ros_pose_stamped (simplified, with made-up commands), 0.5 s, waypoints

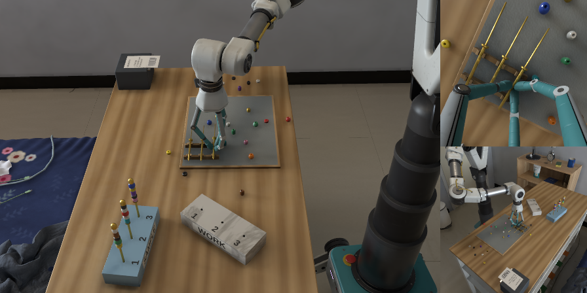R 506 -183 832, 0 0 -100, -99 12 0, 2, tips 0 -8 200, 5 5 199, -5 5 199. Base. Camera 552 836 1729, -4 -75 -66, -100 9 -4
pose: {position: {x: 0.5058, y: -0.1827, z: 0.8319}, orientation: {x: -0.664, y: 0.748, z: 0.001, w: 0.001}}
gripper: {position: 0.0022}
thumb: {thumb_x: 0.0000, thumb_y: -0.0085, thumb_z: 0.1998}
index: {index_x: 0.0049, index_y: 0.0048, index_z: 0.1990}
middle: {middle_x: -0.0052, middle_y: 0.0049, middle_z: 0.1990}
base: {forward: 0.0000, left: 0.0000, turn_left: 0.000}

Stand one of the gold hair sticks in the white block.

pose: {position: {x: 0.5102, y: -0.1642, z: 0.8681}, orientation: {x: -0.673, y: 0.739, z: -0.011, w: 0.000}}
gripper: {position: 0.0000}
thumb: {thumb_x: 0.0000, thumb_y: 0.0000, thumb_z: 0.1969}
index: {index_x: -0.0008, index_y: -0.0021, index_z: 0.1956}
middle: {middle_x: 0.0016, middle_y: -0.0012, middle_z: 0.1960}
